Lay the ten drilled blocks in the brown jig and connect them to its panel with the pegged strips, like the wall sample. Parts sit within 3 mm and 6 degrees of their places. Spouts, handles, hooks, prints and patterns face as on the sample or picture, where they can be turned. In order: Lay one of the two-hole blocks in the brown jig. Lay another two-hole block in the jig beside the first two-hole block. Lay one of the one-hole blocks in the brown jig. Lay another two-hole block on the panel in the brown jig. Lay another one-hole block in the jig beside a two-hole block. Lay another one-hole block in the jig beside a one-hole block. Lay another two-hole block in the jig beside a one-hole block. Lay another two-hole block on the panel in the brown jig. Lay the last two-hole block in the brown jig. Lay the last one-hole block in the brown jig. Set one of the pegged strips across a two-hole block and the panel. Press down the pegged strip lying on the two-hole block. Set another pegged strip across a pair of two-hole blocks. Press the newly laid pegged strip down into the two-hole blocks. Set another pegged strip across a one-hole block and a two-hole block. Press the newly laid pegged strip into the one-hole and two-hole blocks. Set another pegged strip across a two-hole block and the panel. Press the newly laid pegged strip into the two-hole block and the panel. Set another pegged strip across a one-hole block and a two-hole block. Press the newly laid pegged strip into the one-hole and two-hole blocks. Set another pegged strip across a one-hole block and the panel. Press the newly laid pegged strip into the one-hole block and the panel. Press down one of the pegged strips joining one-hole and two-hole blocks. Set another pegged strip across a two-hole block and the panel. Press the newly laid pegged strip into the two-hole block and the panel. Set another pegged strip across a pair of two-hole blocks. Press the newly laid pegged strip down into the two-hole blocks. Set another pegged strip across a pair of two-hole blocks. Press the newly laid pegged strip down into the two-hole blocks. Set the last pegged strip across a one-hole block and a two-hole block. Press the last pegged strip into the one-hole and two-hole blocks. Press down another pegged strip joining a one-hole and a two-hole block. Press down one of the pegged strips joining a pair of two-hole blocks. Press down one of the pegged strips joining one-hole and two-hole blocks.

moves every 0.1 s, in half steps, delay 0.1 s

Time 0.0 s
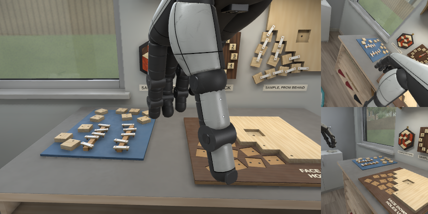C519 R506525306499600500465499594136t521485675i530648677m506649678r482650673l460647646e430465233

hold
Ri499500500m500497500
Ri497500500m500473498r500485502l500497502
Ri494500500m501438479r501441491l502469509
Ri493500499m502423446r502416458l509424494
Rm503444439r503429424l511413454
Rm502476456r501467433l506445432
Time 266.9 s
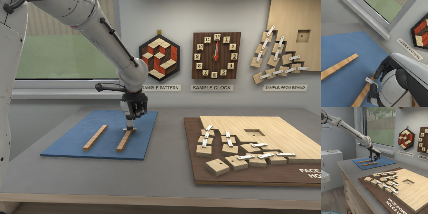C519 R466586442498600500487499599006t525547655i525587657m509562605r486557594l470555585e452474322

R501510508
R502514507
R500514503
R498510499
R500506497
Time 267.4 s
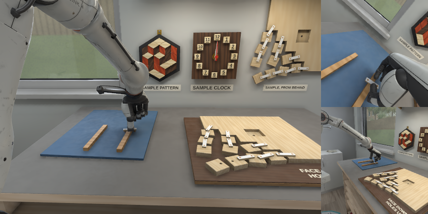C519 R466589444497600501488499599006t525547655i525587657m509562605r486557594l470555585e452475324

R500502497
hold
hold
Rt499502500i500497500
Rt500505500i501494500
hold
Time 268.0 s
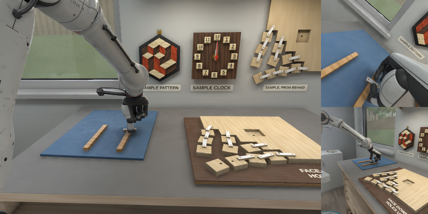C519 R466590444498600501488499599003t524548655i525584657m509562605r486557594l470555585e453476325

Rt500504500i500494499
Rt500503500i500494500
hold
Rt500500499i500498499
Rt501502497i501497496m500500497r500500497l500501497
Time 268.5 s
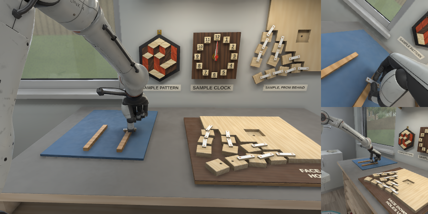C519 R466590444498600501488499599000t524551656i526580658m509561605r486557594l470555585e453476325

Rt501505496i501495495m500499495r500500496l501501496
Ri501495497r500500496
Rt501507498m500500495r500500496l501501496
Rm500500495r500500496
Ri501494498r499500496l501501497
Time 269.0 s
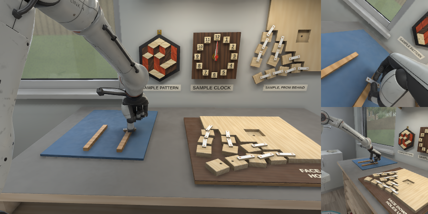C519 R466590444498600501488499599000t525551654i526580657m509561599r486557588l470557579e453476325

Rt500506497m500500496r499501496l500501497
Ri501494497m500500496r500501496l500501497
R500494497
R500480497m500501496r500501496l500501497
R505462494
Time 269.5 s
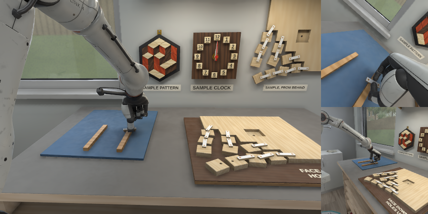C519 R466590444498600501488499599000t524551655i526580657m509561593r486558583l470558575e452476325

R528452477498500499500
R556452458497498500500m500502498r499502499l500501499
R574468444497496500500
R583484436497496500500
R587494431497496500500
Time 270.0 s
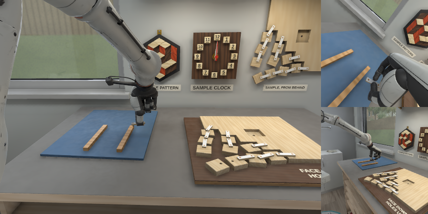C519 R481580433498600500486500599000t524551655i526580657m509564589r486560580l469560573e455472315

R590498431496496499500
R589500432496496499500
R589500432496496499500
R587500431496496499500
R590500431496496499500
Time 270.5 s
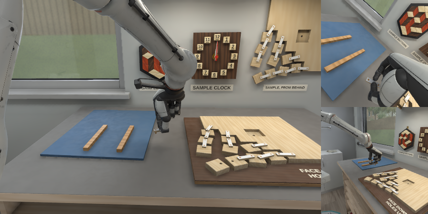C519 R505579415498600498482501598000t524551655i526580657m509564589r485560580l469560573e460471310

R589500432494496501500
R589500432494496501500
R587500434496496499500
R589500432496496499500
R589502432494496498500
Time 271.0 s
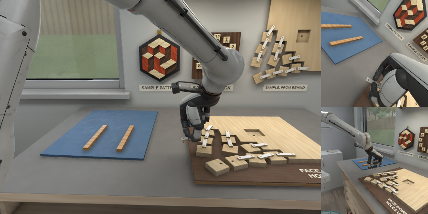C519 R529579397498600496479503598000t524551655i526580657m509564589r485560580l469560573e470473308

R585502434494496498500
R581504436496496499500
R573508443
R551514461498498499500
R528518477497498498500
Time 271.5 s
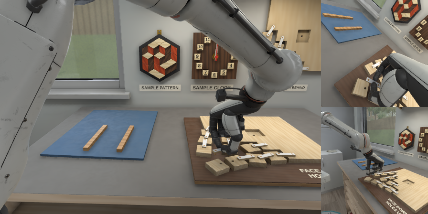C519 R549581382499600494476505597000t524551655i526579657m509564589r485560580l469560573e480477307

R510514490
hold
hold
hold
hold
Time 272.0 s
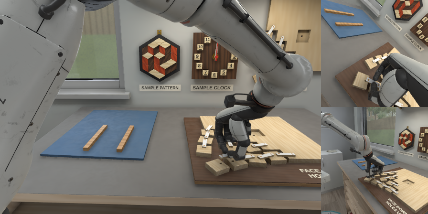C519 R551583381500600493476507597000t524551655i526580657m509564589r485560580l469560573e481478307

hold
R494498501
hold
hold
hold
R498508499503506502500
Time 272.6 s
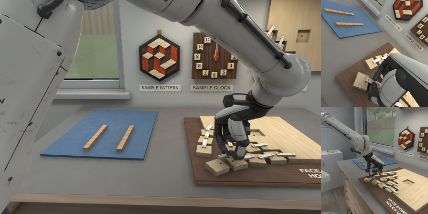C519 R550583381500600493476507597000t524551655i526580657m509564589r485560580l469560573e481478307

R498516499508510503500
R498516499506506502500
R497508498
R498506499
R498508499
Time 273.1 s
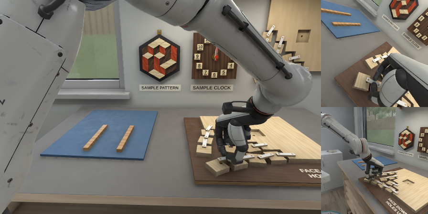C519 R550586381498600496480503598000t524551655i526579657m509564589r485560580l469560573e482478307

R498508499
hold
hold
R498500499494496495500
R498500499488492493500
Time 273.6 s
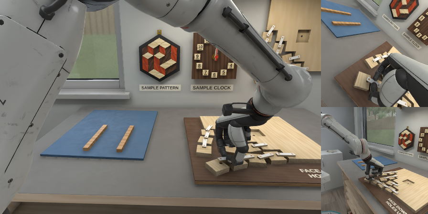C519 R550587381499600495479505598000t524550654i526579657m509564589r485560580l469560573e482478307

R497502500489494494500
R497506500
hold
hold
R497502498497496495500
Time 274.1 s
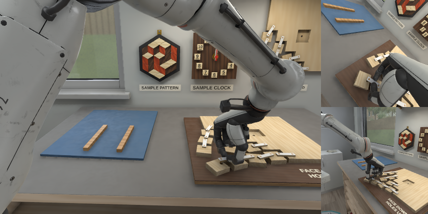C519 R551587381502599490476510597000t524550654i526579656m509564589r485560580l469560573e481479308

R497500498493492489500
R497502498
R498506499498498496500
R498506499
hold
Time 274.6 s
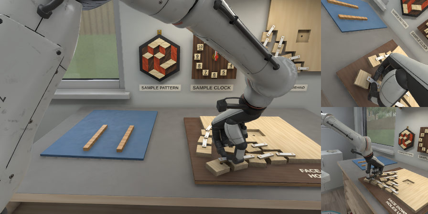C519 R551587381508599487474515595000t525550654i526579656m509564589r485560580l469560573e480478309

hold
Rt500503499i500497499
Rt500501500i500499500
Rt500499500i500501500
Rt500498500i500502500
Rt500497500i500503500
hold
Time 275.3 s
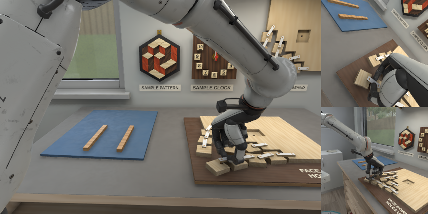C519 R551588381508599487473515595002t524548654i526581656m509564589r485560580l469560573e480478309

Rt500498500
Rt500499500
R498492499t500501500i499502500m500498507r500499502l501497504
R502478497502500501500t500502500m500497510r500497509l500498504
R516476490509500502500m500498511r500499507l500498506
R533486480518500504500i500501500m499500508r500499504
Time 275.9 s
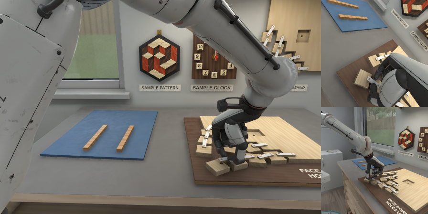C519 R552585380507599488473513595003t525548654i525584656m509561597r486558585l469558576e480478307

R533500477516500505500m499501506r500500503l502497505
R517508488r500500503l502498504
R502516497502500501500m500501503r500501504l501498504
R497522498r500500503
R498528496r500500503l500500502
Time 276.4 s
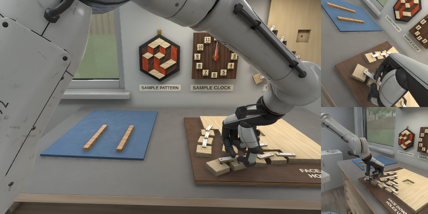C519 R557586378504600498473503596003t525548654i526584655m509562604r486558591l470555583e484479306

R497532495i499501502m500500501r500499502
R498534493i499501504
R497534490i499502506
R497524490i499503507
R498504496i499504506
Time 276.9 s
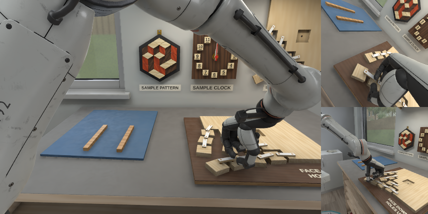C519 R557588378504600499473502596002t525548654i526582653m509562605r486557594l469555584e485480306

R495488496i498505506
R490474497i498505505
R474474495
R451484487i500499498
R450500486i501498497
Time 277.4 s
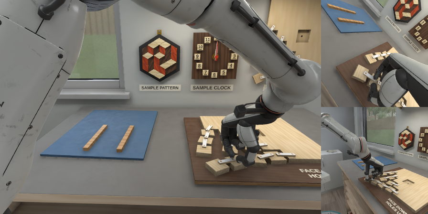C519 R555584377504600497473504596004t524548654i524587660m509562605r486557594l469555584e482478305

R469508491i501498497
R488516496
R495524496
R498528499
R500524497
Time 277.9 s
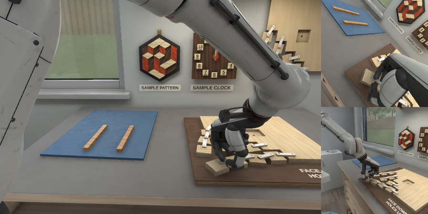C519 R548588375504600497473504596003t524548654i526584655m509562605r486557594l469555584e478475304

R499524494i499502502
hold
Ri499503504
Ri498504505
Ri498505506
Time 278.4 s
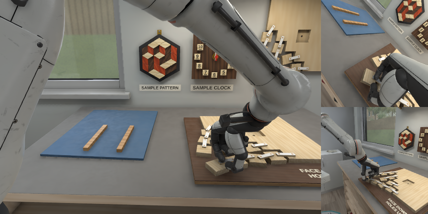C519 R548588375504600499473502596002t524548654i526583653m509562605r486557594l469555584e478476304

R499514494
R498504496i498506507
R498492499
R500482500
R499474502
R497466500i500500499
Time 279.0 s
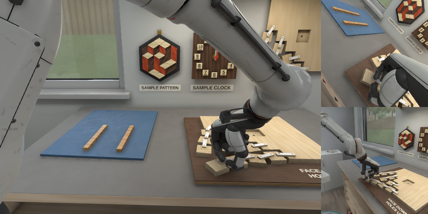C519 R548586375504600497473504596005t524548654i524588660m509562605r486557594l469555584e477475303

R496456492500502500500t500496500i500502497
R496446479500504500500t500490501i500507497
R492442458500508500500t499488501i499510498
R486452436500510500500i499507499
R485464428500510500500
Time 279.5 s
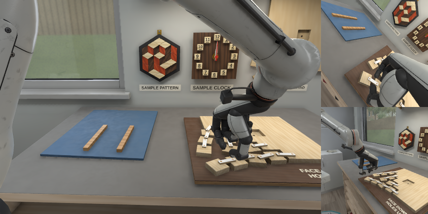C519 R547574370505600497476504597016t524540655i524594657m509562605r486557594l469555584e471471299

R489474430499510502500
R489482443499508502500
R490490457
R494494475497502500500
R497498490
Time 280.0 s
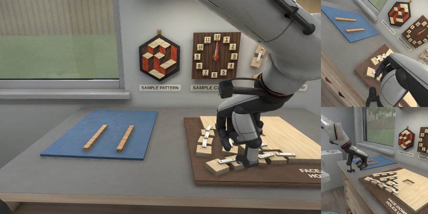C519 R544567353505600498484503599022t523536655i524597657m509562605r486557594l469555584e460467291

hold
hold
hold
R498502519499490502500t501508500i501494500
R498506539499480502500t501508499i501489500
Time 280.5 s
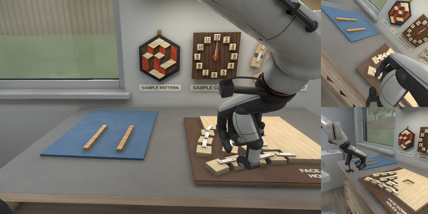C519 R544567353504600497483504599022t523536655i524597657m509562605r486557594l469555584e461468292

R501512557499472502500i502489500
R499514566500466500500t500507500i500495500
R500514568500464500500t500496500i500499499
R499514570500464500500t500499499i500497498m500500498r500500498l501501499
R500514571499464502500t500499500i500498500m500500501r500500501l501501500
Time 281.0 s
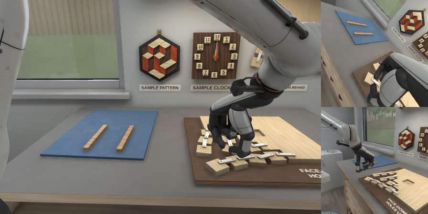C519 R544570369505600497455505589009t524543655i525587656m509562605r486557594l469555584e475474302

R499514570499464502500t500505500m500500501r500500501
R499514570502464501500t500502500i500501500m500500501r500500501l500500501
R498514567502464501500t500504499i500497499m500500499r500500499l500500499
R498514567502464501500t500502500i500499500m500501500r500500499l500499500
R500514568499464502500t500501500i500499500
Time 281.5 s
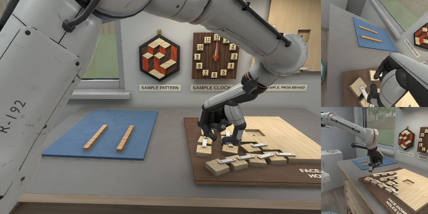C519 R544574387504600497430505571006t524546654i525585656m509562605r486557594l470556584e485483313

R500514568499464502500t500503499i500497499m500500498r500500498l501500499
R500516568502464501500t500499500i500499500m500500501r500500501l501500500
R501518564502466501500t500502499i500498499m500500499r500500499l500501499
R500520558499468502500t500500501i500502501m500500502r500500501l500500501
R499524547499472502500r500500501
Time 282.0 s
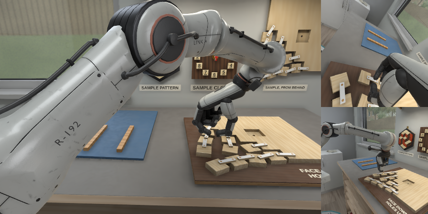C519 R545579407504600498409504540003t524548654i526583656m509562604r486557593l470556583e498507334

R498526532500480500500
R499518514501490498500
hold
R500498497500500500500
hold
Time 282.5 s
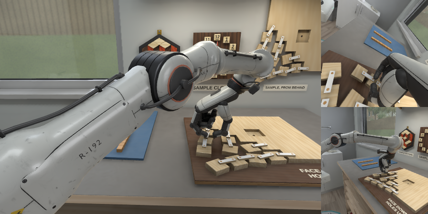C519 R544584413504600498404504528003t524548655i526585657m509562606r486557594l470555584e500517339

hold
hold
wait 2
R498496496
hold
R500496497
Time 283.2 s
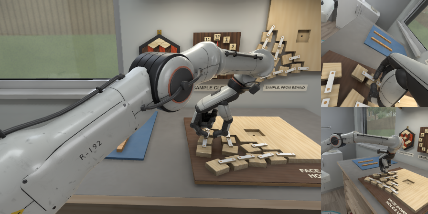C519 R545583413503600498404504528003t524548655i526585657m509562606r486557594l470555584e500517339

hold
hold
R497508498
R497516498
R498518499
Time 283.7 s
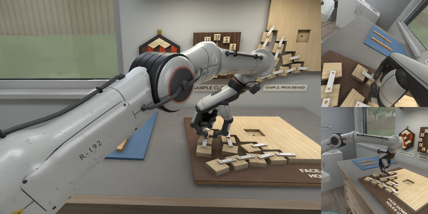C519 R545585413503600498404504528003t524548655i526585657m509562606r486557594l470555584e500517339

R498514499
R498512499
R500510497501500498500
R501516496
R502522497
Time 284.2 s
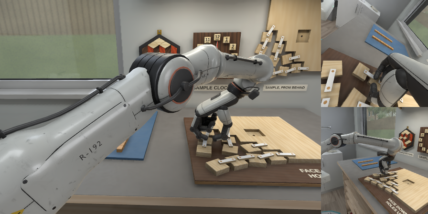C519 R544588413503600499404504529003t524548655i526584655m509562606r486557594l470555584e500517339

Ri499502502
R504520495i499503504
Ri498503504
Ri498503505
R505518497i498504505
R502508497i498504506
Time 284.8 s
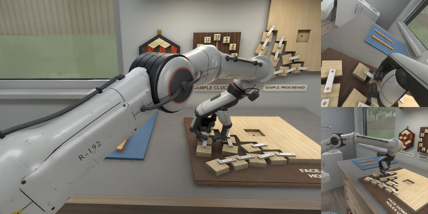C519 R544588413502600499404503529002t524548655i526583653m509562606r486557594l470555584e500518339

R502496497i498505506
R501486498i498505506
R501478498t500499500i498506504
R505470494501504498500
R517468485500510500500i500500497
